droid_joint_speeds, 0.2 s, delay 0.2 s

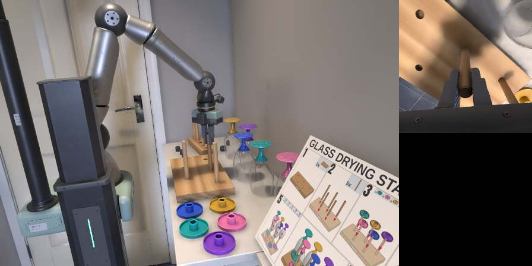R joints 80 13 -3 120 1 46 -37, 96 -406 150, 0 0 -100, -72 -69 0, 15. Torso joints 481. Base. Camera -923 -211 489, 95 -15 -28, -18 -98 -8

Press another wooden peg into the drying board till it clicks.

[0.00, -0.01, 0.00, -0.01, 0.00, 0.02, 0.00, 0.74, 0.000, 0.000, 0.000, 0.00]
